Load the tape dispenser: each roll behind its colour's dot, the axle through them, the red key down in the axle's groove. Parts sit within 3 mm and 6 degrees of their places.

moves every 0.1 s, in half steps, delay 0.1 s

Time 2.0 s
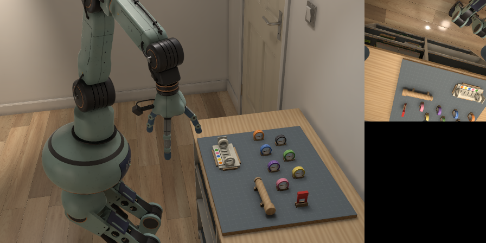C533 R483670497499600499512501599142t500418647i571541647m429541647e436588567

hold
B502497500
B507491500
B514482500
B520475500
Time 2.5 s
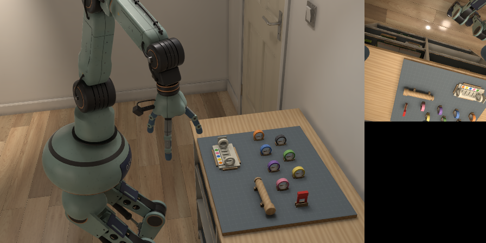C533 R485670495500600499512501599142t500418647i571541647m429541647e437588566

B522472501
B522473501
B518477500
B513484500
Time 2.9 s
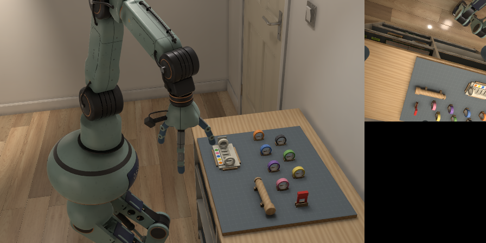C533 R493671481499600500512500599142t500418647i571541647m429541647e445588553

hold
hold
hold
hold
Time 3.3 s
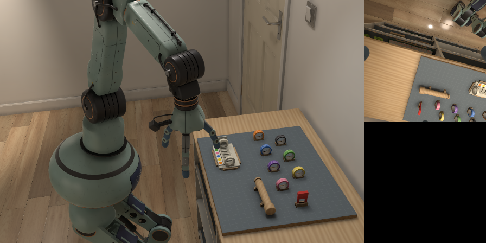C533 R495670478499600499512501599142t500418647i571541647m429541647e448588548

hold
hold
hold
hold
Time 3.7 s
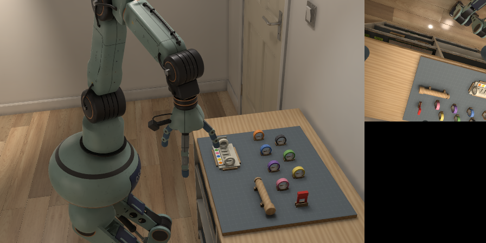C533 R495670478499600499512501599142t500418647i571541647m429541647e448588549

hold
Rt500502499i499500499m501500499
Rt500501500i493496502m507496502
Rt500502500i485491505m515491505
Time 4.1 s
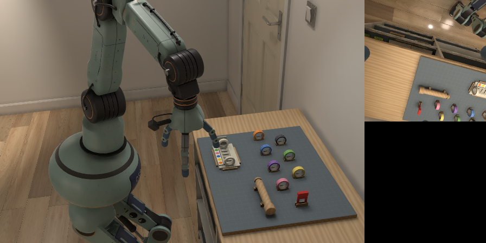C533 R495670478499600499512501599142t500419646i570540647m430540647e448588549

Rt500504500i485491504m515491504
Rt500503500i485491503m515491503
Rt500504501i485491502m515491502
Rt500506501i485491501m515491501
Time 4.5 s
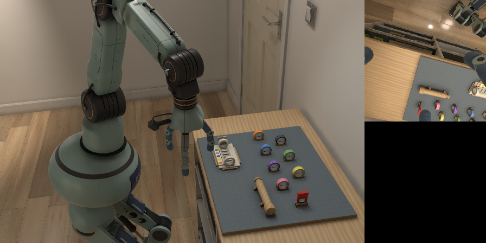C533 R495670478500600499512501599116t500423647i552530651m448530651e448588549

Rt500506501i485491500m515491500
Rt500506500i485492499m515492499
Rt500506500i487493499m513493499
Rt500508500i488493499m512493499
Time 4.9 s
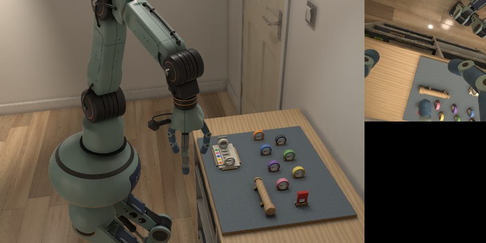C533 R495670478500600499512501599082t500431648i534519651m466519651e448588549

Rt500510499i489494499m511494499
R503502503i490494499m511494499
R511510517500506500500i490494498m510494498
R521518537500512500500i490494498m511494498
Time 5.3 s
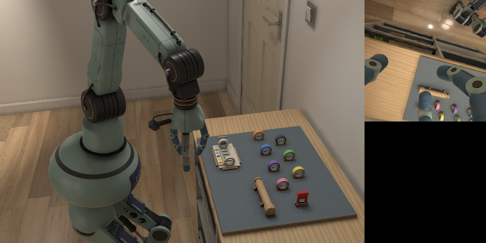C533 R496671479500600499513501599055t500441647i521512650m480512650e448588549

R533530562500518500500i490494497m511494497
R544538576500522500500i491495497m509495497
R548542584500524500500
R550544585501526499500
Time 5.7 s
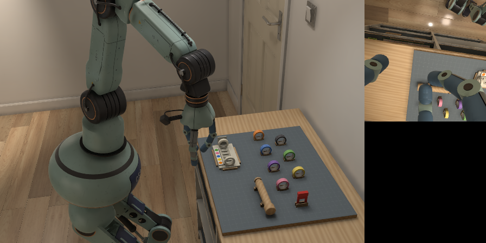C533 R504678493499600499527501596037t500442647i510505647m491505647e447587553

R550544585501526499500
R548542584501524499500
R548542584503524500500
R548542584503526500500
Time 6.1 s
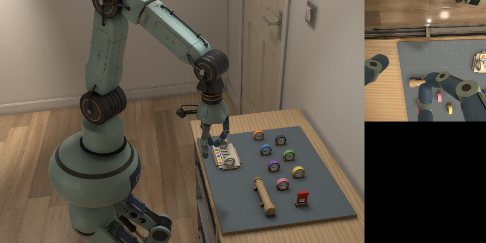C533 R515687511499600499544501590035t500442647i508505647m493505647e448587555

R550542582501526499500
R550544585501526499500
R547542582501526499500
R548542584501526499500
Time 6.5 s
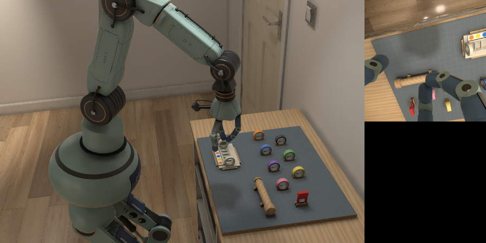C533 R525697530499600499561501579035t500442647i508505647m493505647e454589555

R550542582501524499500
R550544582500524500500
R550544582501526499500
R550544585501526499500
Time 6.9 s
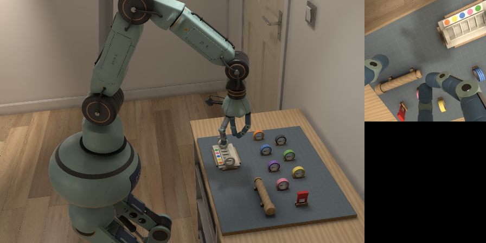C533 R536706548499600499575501566035t500442647i508505647m493505647e464593557

R550542582501526499500
R551542584501526499500
R551544584501526499500
R550542582501524499500
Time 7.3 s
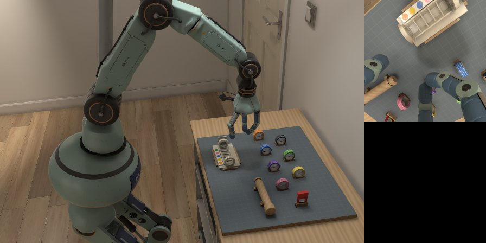C533 R547716566499600499586501551035t500442647i508505647m493505647e476600562

R550542582501524499500
R550544585501526499500
R550544585501526499500
R550542582501524499500
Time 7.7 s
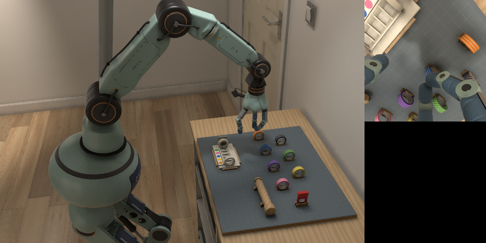C533 R558725585499600499594501533035t500442647i508505647m493505647e488609570

R546540578501522499500
R542536571501522499500
R534528556501518499500
R523520536501512499500
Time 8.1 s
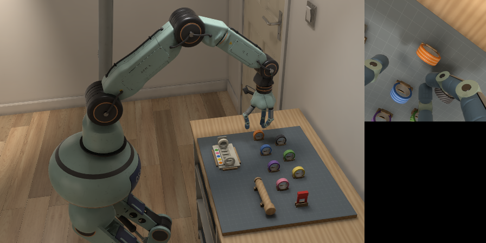C533 R567733601500600500599500517035t500442647i508505647m493505647e498621579

R512510519
R505504509
R501500501500500500500
hold
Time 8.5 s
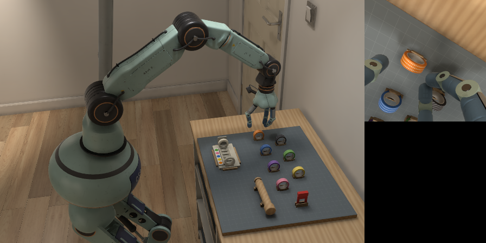C533 R570735605500600500599500513035t500442647i508505647m493505647e500626582

hold
R504518499
R509536497
R507544496
R503540497
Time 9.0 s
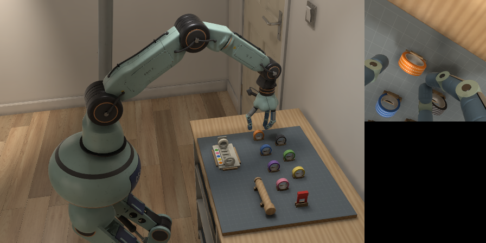C533 R571739605500600500599500513035t500442647i508505647m493505647e502629582

R499536499499500499500
R499530499
R499518501
R500506500
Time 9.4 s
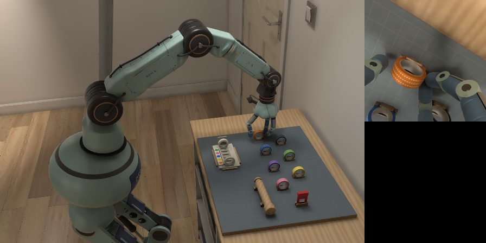C533 R571747604500600499599500513035t500442647i508505647m493505647e504633583

hold
hold
hold
Rt500507500i496498498m504497498
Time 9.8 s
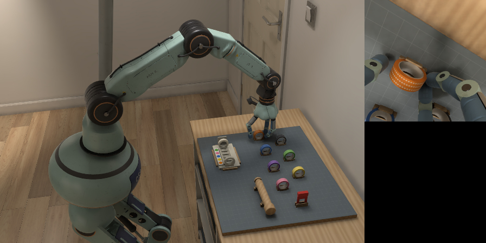C533 R571748604500600499599500513035t500442647i508505647m493505647e504633583

hold
Rt500507500i496498498
Rt500507500i496498498m504498498
Rt500507500
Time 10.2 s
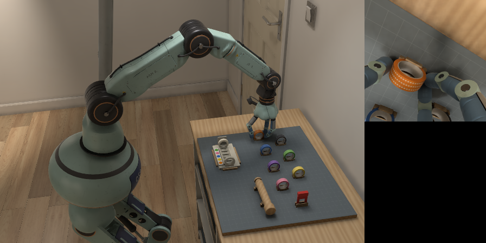C533 R571748604500600499599500513029t500448647i507503646m494503646e504633583

hold
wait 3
R500476500
R499450499
R493430493
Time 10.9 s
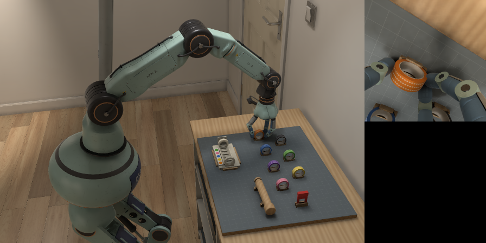C533 R571746604500600499599500513027t500450647i507504646m494504646e504632582

R482424481
R460444458
R441472434
R430490423
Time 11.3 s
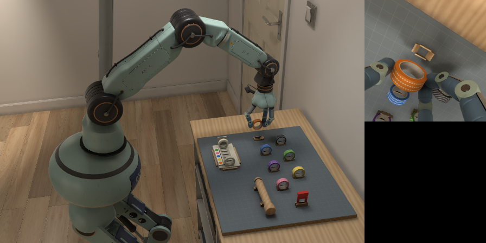C533 R566732600501600500599499513027t500450647i507504646m494504646e497621579

R426496418
R425500417
R428500420
R432500424
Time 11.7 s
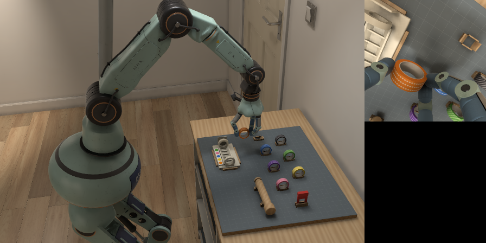C533 R551731582501600500599499513027t500450647i507504646m494504646e488609570

R439504432
R453520450
R470536468
R488544487
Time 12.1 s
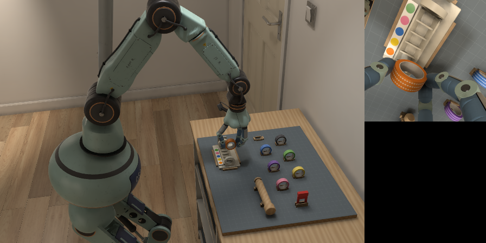C533 R538733568501600500599499513027t500450647i507504646m494504646e481603563

R496542496
R501526499500500500500
R501512499
hold
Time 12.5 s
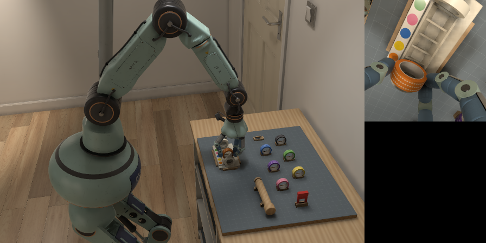C533 R536741566500600500599500513027t500450647i507504646m494504646e486607563

hold
hold
R501500499500502500500
R503502497
R503502494497504500500
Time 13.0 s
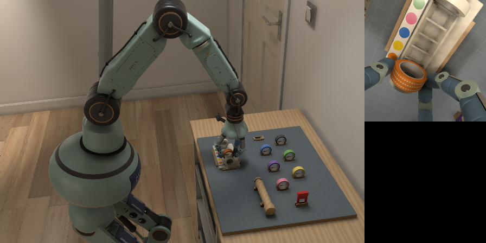C533 R536741566500600500599500513027t500450647i507504646m494504646e486607563

R503502494
R502506496
R502510496500502500500
R501514499
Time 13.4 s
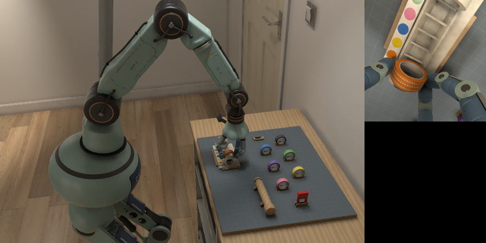C533 R537742565500600499599500511027t500450647i507504646m494504646e487608563

R500516500
hold
R500504500
hold
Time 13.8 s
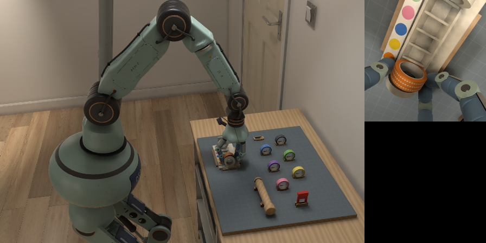C533 R537745565500600499599500510027t500450647i507504646m494504646e489609563

hold
Rt500494500i500500501m499500501
hold
Rt500494500
Rt500494499m501500499
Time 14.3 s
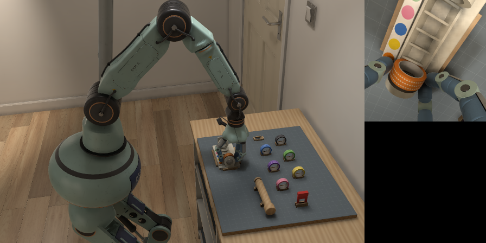C533 R537745565500600499599500510031t500446647i507504647m493504647e489609563

Rm501500499
Rt500498500
Rt500501500
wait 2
R503484500
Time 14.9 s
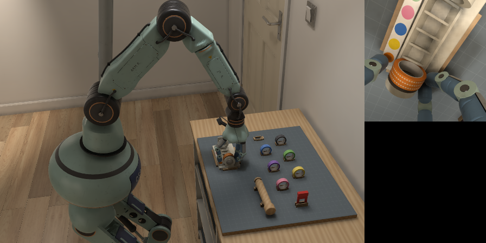C533 R537745565500600499599500510034t500442646i507504647m493504647e489609563

R508468500
R516450499
R527442494
R554462482
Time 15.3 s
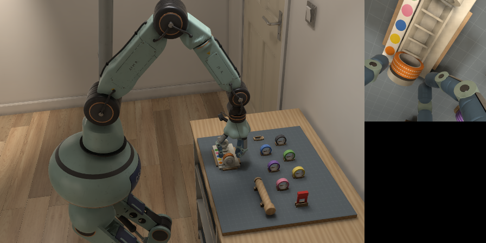C533 R539738565500600499599500510034t500442646i507504647m493504647e485607563

R583488472500498500500
R599504468
R599506468500498500500
R596504468501498499500
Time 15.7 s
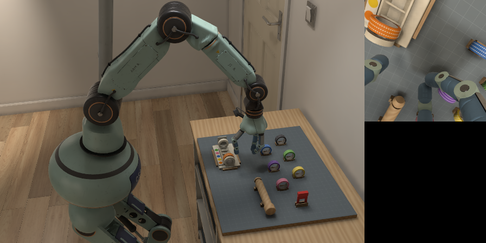C533 R555734559500600499599500511034t500442646i507504647m493504647e491612560

R596504468
R599506468
R597508469501498499500
R589506472
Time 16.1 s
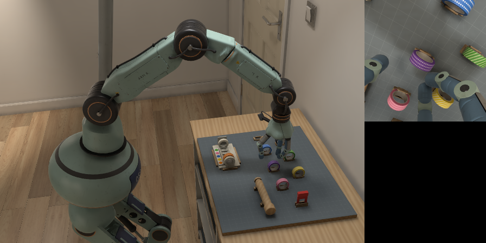C533 R576734552499600499599501512034t500442646i507504647m493504647e502626557

R580504474
R564502478
R547502486
R529500492
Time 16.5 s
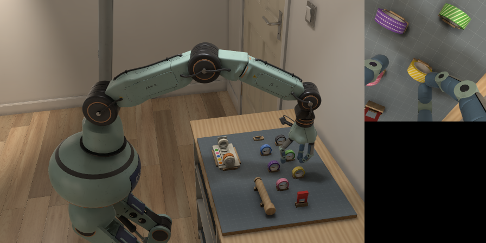C533 R593736547499600500599501512034t500442646i507504647m493504647e511643554

hold
hold
R500500500500498500500
hold
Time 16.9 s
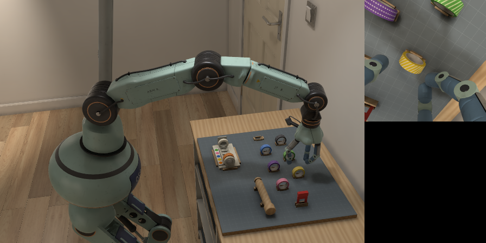C533 R596736546500600500599500512034t500442646i507504647m493504647e513648554

hold
R503518497
R506534495
R506542495
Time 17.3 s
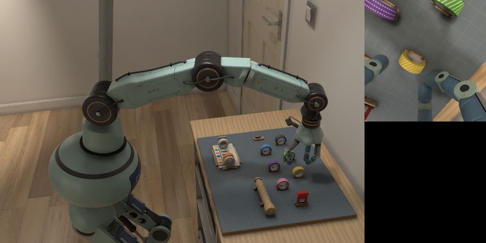C533 R596737545500600500599500513034t500442646i507504647m493504647e514650554

R502540496
R499536499
R497530500
R500518500
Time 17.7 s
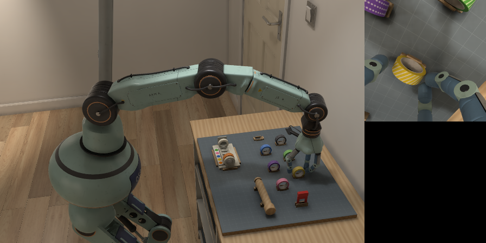C533 R597746544500600500599500513034t500442646i507504647m493504647e515655553

R500506500
hold
hold
hold
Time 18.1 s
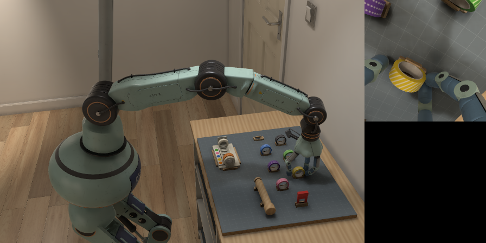C533 R597748545500600500599500513034t500442646i507504647m493504647e515656553

Rt500507500i497498498m504498498
Ri496498498
Rt500507500m504498498
Rt500506500m504498498
Rt500507500
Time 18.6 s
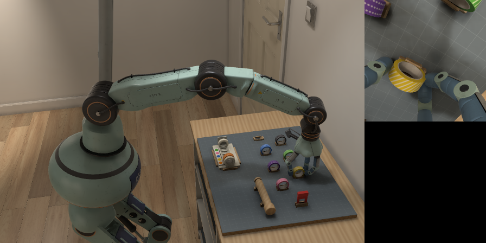C533 R597748545500600500599500513029t500448646i507503647m493503646e515656553

hold
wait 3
R500478500
R497454500
R493436501
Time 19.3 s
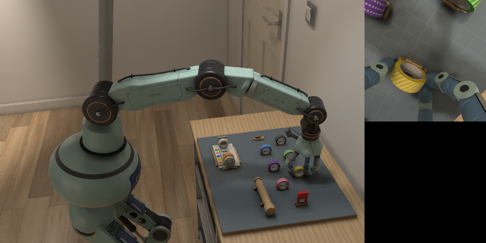C533 R597746545500600500599500513027t500450647i507504647m494504646e515655553

R484430507
R457446518
R430466530
R412484538
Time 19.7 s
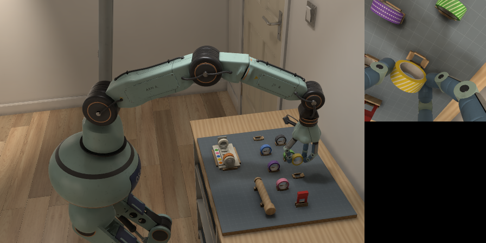C533 R592733546500600500599500513027t500450647i507504647m494504646e510641554

R405494539
R404500538
R405502539
R405500539
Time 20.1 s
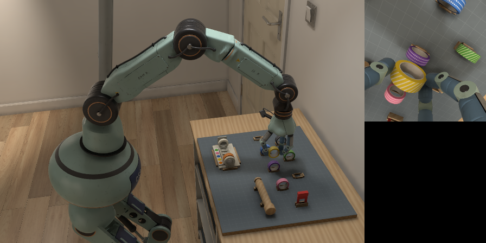C533 R573731555501600500599499513027t500450647i507504647m494504646e499621558

R404500541
R405500539
R408500537
R418502533
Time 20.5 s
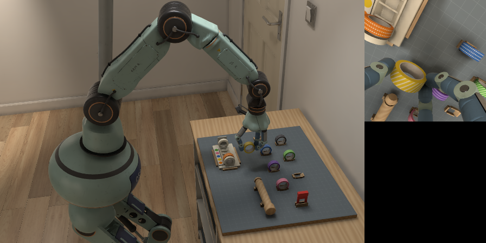C533 R552731564501600500599499514027t500450647i507504647m494504646e488609562

R433508528
R457526518
R477540511
R491546505
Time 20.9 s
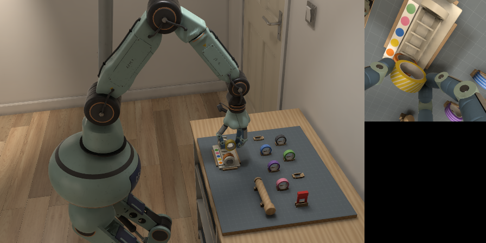C533 R537734569500600500599499513027t500450647i507504647m494504646e482604564

R499540501
R499524499
R499510499
hold
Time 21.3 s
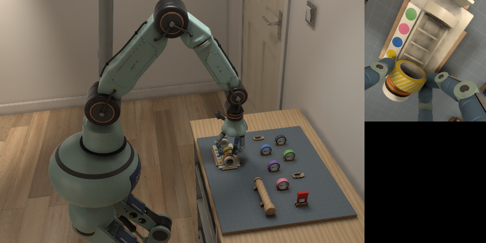C533 R536742570500600500599500514027t500450647i507504647m494504646e487608565

hold
hold
R503504500500502500500
R503508500
R500512500
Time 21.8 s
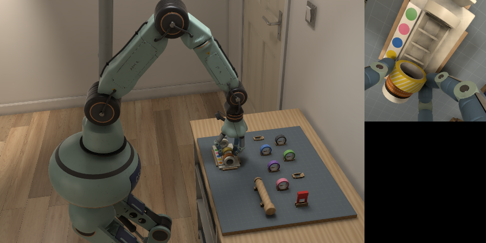C533 R536742570500600500599500513027t500450647i507504647m494504646e487608565

R500512500
R500510500
hold
hold
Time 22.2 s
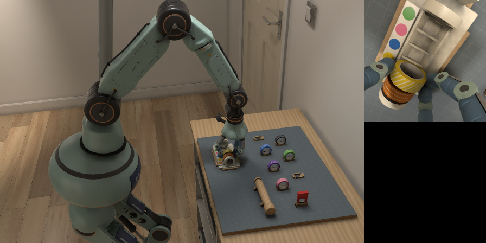C533 R536745570500600500599500513027t500450647i507504647m494504646e489609565

hold
Rt500494500i500500499m499500501
Rm499500501
Rt500494500
Rt500495500m501500499
